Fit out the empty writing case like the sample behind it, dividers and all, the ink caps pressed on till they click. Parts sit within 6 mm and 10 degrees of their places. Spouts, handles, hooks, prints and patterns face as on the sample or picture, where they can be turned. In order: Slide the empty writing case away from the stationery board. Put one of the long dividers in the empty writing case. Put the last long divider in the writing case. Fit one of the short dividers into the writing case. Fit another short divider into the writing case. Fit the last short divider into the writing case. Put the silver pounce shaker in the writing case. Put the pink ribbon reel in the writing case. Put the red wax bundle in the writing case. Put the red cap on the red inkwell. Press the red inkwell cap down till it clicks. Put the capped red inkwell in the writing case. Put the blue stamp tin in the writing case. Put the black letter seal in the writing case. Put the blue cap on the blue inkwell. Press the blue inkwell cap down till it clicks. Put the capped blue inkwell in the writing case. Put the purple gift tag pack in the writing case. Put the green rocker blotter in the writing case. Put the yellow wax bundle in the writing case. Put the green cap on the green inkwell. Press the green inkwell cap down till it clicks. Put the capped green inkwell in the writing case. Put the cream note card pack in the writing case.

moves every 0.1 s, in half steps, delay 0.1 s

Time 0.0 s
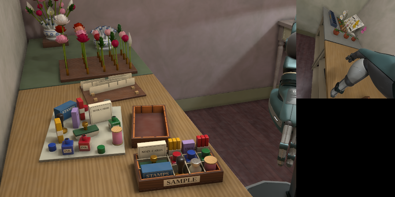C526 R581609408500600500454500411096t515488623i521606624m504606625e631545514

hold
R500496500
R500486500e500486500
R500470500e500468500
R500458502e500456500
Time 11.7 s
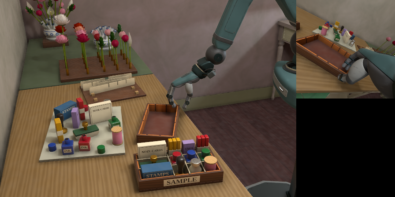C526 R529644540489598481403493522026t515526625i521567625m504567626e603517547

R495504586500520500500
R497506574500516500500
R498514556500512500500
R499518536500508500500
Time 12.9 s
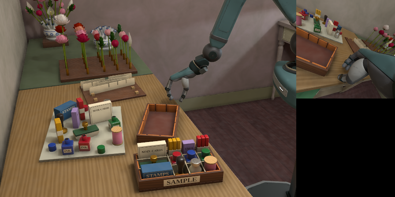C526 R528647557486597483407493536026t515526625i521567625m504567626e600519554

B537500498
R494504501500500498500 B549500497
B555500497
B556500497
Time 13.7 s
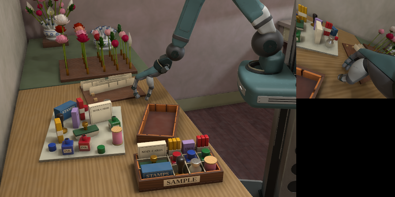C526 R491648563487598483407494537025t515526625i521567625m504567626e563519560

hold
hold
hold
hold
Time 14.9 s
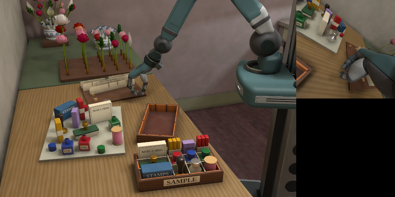C526 R489646570509600503401508511014t515533624i521562625m504563625e563519561

R492494523515470480500
R492496523515472480500
R490496525513472482500
R492496525513470482500
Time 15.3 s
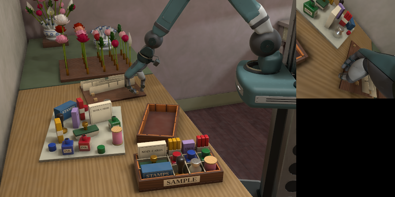C526 R488645576521596517403523491016t515531625i521562625m504563625e561521563

R492496523511468481500
R492496523509468481500
R492496523509470481500
R492496525507470481500
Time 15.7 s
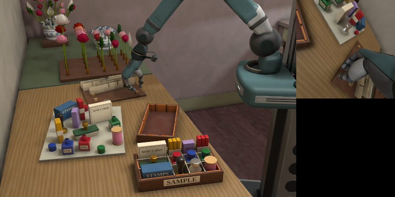C526 R486644581529591530412537471016t515531625i521562625m504563625e558524565

R494498525507468483500
R492498525505468482500
R494496523505468482500
R494496523503466482500
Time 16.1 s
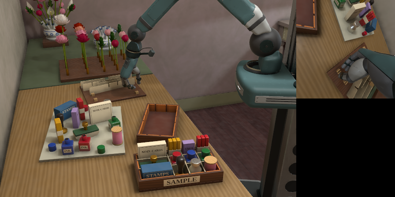C526 R485643587532586541427550453016t515531625i521562625m504563625e554528567

R494496525501466482500
R494496525501466482500
R494496525498468484500
R494496525498468484500
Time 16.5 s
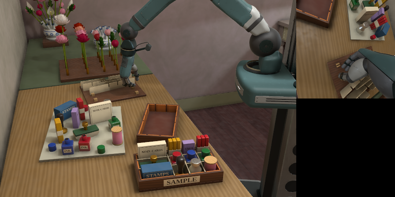C526 R484642593532581549448558438016t515531625i521562625m504563625e550532569

R494496525496466483500
R494496525494466483500
R494496525494466485500
R494496525492466485500
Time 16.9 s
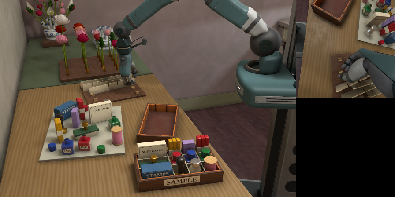C526 R482641598528579554473561425016t515531625i521562625m504563625e546538572

R496496526492468485500
R496496526490468484500
R494494525490468486500
R494494527488468486500
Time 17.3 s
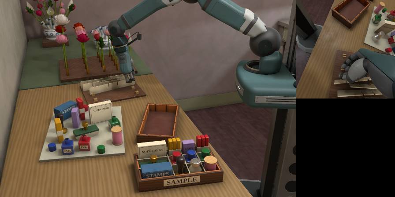C526 R481640604524580555499557418016t515531625i521562625m504563625e542545575

R494496527486468486500
R494496525486468486500
R494494525484468487500
R494494527484470487500
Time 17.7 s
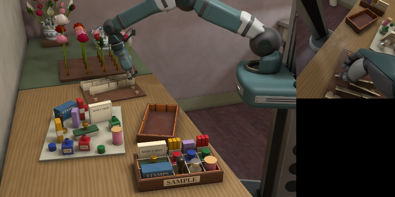C526 R480639610519584551525546415016t515531625i521562625m504563625e539553580

R494496525483472489500
R495506519483474491500
R496514514487480492500
R497512506493490495500
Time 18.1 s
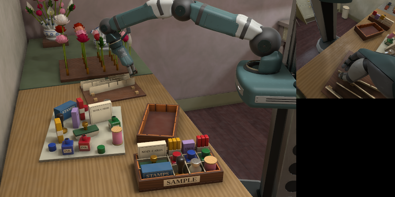C526 R479640615516589544544533416016t515531625i521562625m504563625e535564583

hold
hold
hold
R495514493500498500500
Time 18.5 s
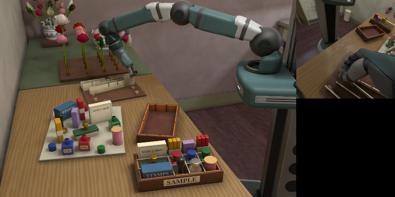C526 R479641615516589543545532417016t515531625i521562625m504563625e535566583

R492528489
R492532489
R495530493
R498524498
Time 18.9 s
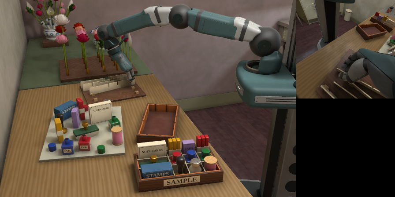C526 R477647613516589543546532417016t515531625i521562625m504563625e534570582

R500518500
R500510500
hold
hold
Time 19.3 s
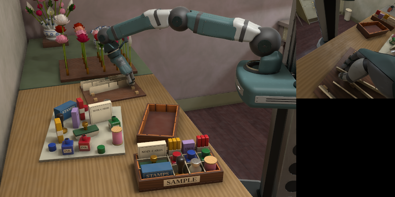C526 R477649613516589543546532417016t515531625i521562625m504563625e533572583

Rt500505500i500496500m500495500
hold
Rt500506500i500496500m500495500
Rt500505500i500496500m500495500
Rt500505500i500496500m500495500
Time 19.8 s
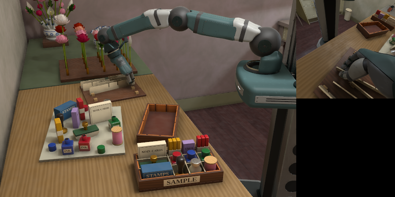C526 R477649613516589543546532417005t515537625i521558625m504557626e533572583

Rt500505500i500496500m500495500
Rt500505499i500495500m500500499
Rt500501499i500495500m500501499
Rt501517493i500491496m500493497
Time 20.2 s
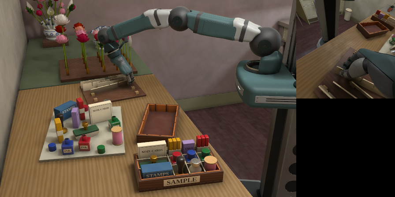C526 R477649613516589543546532417001t515539625i521554626m504555625e533572583

Rt504533484i499481490m500487495
Rt506544473i498475484m501484492
Rt507542474
Ri500474485
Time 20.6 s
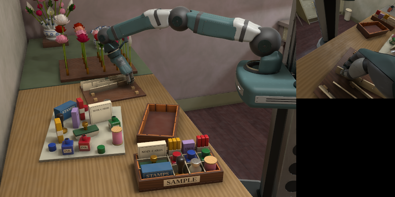C526 R477649613516589543546532417000t515542624i520553625m502553625e533572583

hold
hold
R505476497500498500500
R510454489498496498500
R532456464497490495500
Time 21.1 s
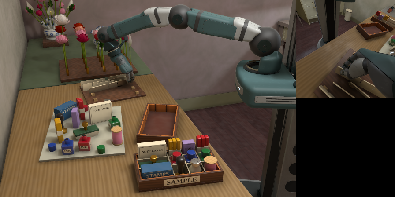C526 R478644612515589543548531418000t515542624i520553625m502553625e534567582

R554474439493484493500
R568484427492482489500t506540475m503484491
R570488426492480489500
R570490426492480489500
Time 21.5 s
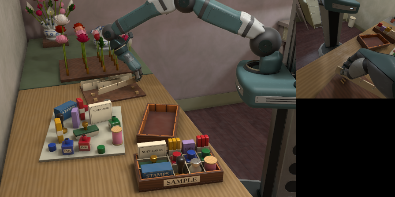C526 R491640597515590540560524423000t515542624i521553625m506553625e540548574

R570488426492478489500
R568488423492476489500
R562488422492474487500
R551486417492472487500
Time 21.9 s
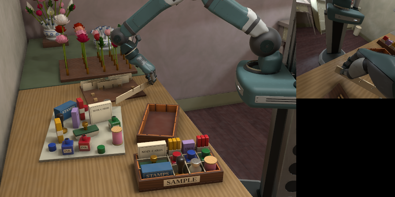C526 R505638579516591538574515434000t516542624i521553625m507553625e545536564

R535486412492470487500
R518484410494468487500
R501484409494468487500
R489484411494468487500
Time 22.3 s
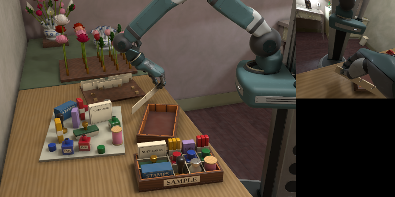C526 R509634559515591537588505453000t516542624i521553625m507553625e546534552

R481486412494468489500
R480492420494472489500
R482500435496478489500
R490518462497486493500
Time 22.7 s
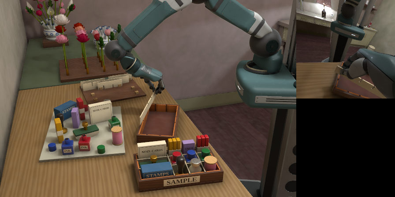C526 R505633541515592537596495472000t516542624i521553625m507553625e543540540

R496530489
R500522502
hold
R500500502
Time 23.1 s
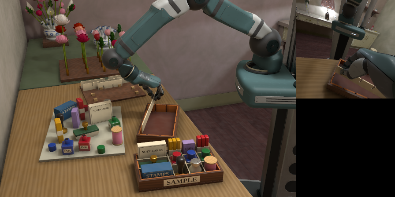C526 R505637540515592537597494475000t516542624i521553625m507553625e541543539

Rt505540476m499483490
hold
hold
hold
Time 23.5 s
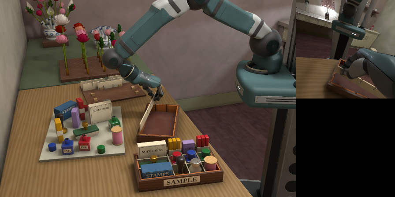C526 R505637540515592537597494475000t515542624i520553625m503552625e541543539

hold
hold
R501504504490492497500
R501508506482484495500
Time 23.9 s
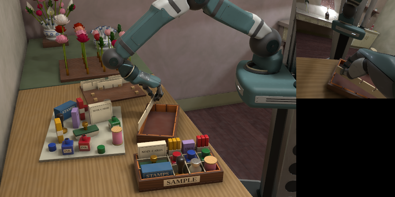C526 R505637540515593535597493477000t515542624i520553625m503552625e541543539

R501510506481482495500
R501508504481484495500
R500504502488490496500
hold
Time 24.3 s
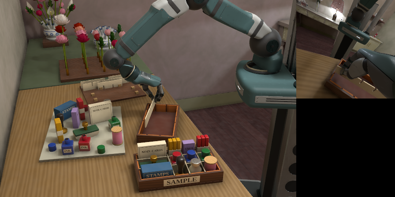C526 R505639541515596525599487489000t515542624i520553625m503552625e541543540

R500500500
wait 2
R500504500498498500500
R500508498
R500512498
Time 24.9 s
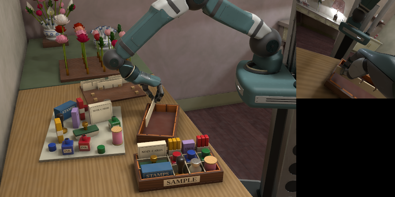C526 R505640540515596524599487490000t515542624i520553625m503552625e541543540

R500512500500500502500
R502510502
R502510502
R500510502
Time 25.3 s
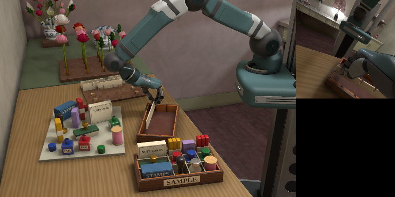C526 R505642540514596524599488490000t515542624i520553625m503552625e540544540

R500510502
R500510500
R500512500t504539476m503484489
R500512500
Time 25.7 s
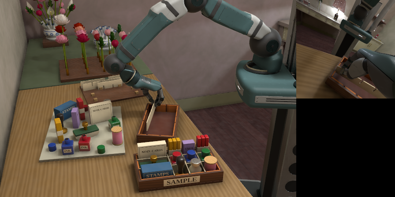C526 R505644540514596524599488490000t515542624i520553625m503552625e539545540

R500510502
R502510502
R500512500
R500514500
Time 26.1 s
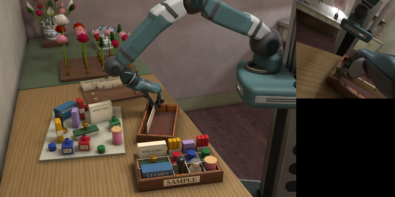C526 R505646540514596524599488490000t515542624i520553625m503552625e539547540

R500512500
R500510500
R500512500
R502512500
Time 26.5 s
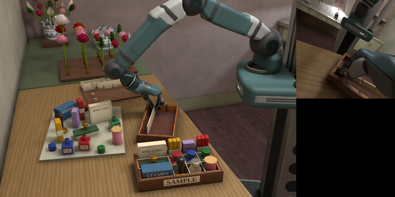C526 R505649540514596524599488490000t515542624i520553625m503552624e538548540

R500500500
hold
hold
R502500502
